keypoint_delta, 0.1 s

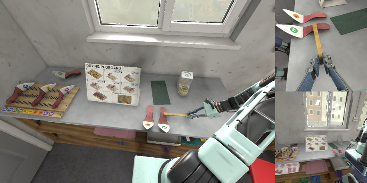R 361 710 398, -65 75 14, 10 -10 99, 13. Base. Head 6 49. Camera 756, 0 75 66, 100 0 0

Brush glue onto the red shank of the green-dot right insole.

R493497502500501504499501495 B500500500 E499500
